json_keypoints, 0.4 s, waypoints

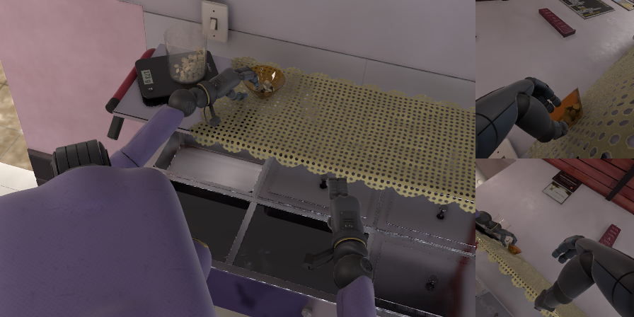R 509 140 1337, 25 72 -64, 21 61 77, 70, tips 16 -3 106, 26 83 106, 7 83 106. L 485 636 1252, 72 27 -64, -61 -22 -76, 28, tips 17 -19 105, 26 -62 107, 7 -62 107. Camera 44 -616 2379, 22 65 -73, 95 -30 2
{"right": {"points": [479.0, 53.1, 1414.7, 499.9, 112.2, 1302.8, 519.0, 167.2, 1372.0], "thumb": [16.3, -3.0, 105.7], "index": [26.3, 83.0, 106.4], "middle": [7.2, 83.0, 106.4]}, "left": {"points": [398.8, 603.4, 1329.7, 470.3, 630.5, 1234.1, 499.2, 641.0, 1270.7], "thumb": [16.9, -18.5, 105.5], "index": [26.3, -61.9, 106.6], "middle": [7.2, -61.9, 106.6]}}

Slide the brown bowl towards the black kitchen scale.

{"right": {"points": [478.9, 53.1, 1414.7, 499.8, 112.4, 1303.0, 518.8, 167.1, 1371.9], "thumb": [16.4, -2.9, 105.8], "index": [26.3, 83.2, 106.4], "middle": [7.2, 83.2, 106.4]}, "left": {"points": [369.0, 587.4, 1364.1, 440.3, 614.4, 1268.4, 469.4, 624.9, 1305.1], "thumb": [16.9, -17.8, 105.4], "index": [26.3, -61.9, 106.7], "middle": [7.2, -61.9, 106.4]}}
